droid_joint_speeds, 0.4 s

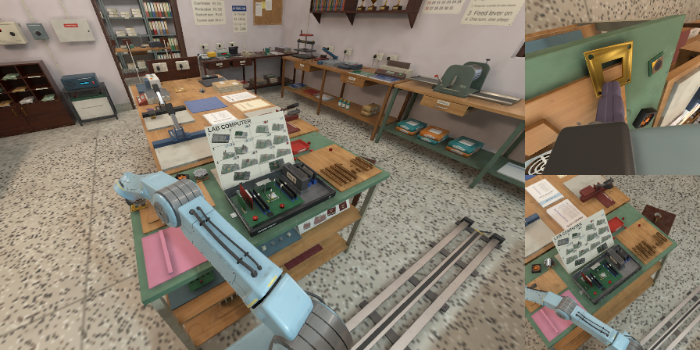R joints -18 68 7 48 -36 42 -70, 816 249 27, 52 3 -85, 85 7 52, 0. Torso joints 445. Base. Camera 13 139 666, 67 -41 -62, -52 -85 0

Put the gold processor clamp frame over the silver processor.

[0.06, -0.14, -0.02, 0.32, 0.02, -0.21, 0.10, 1.00, 0.000, 0.000, 0.000, 0.000]
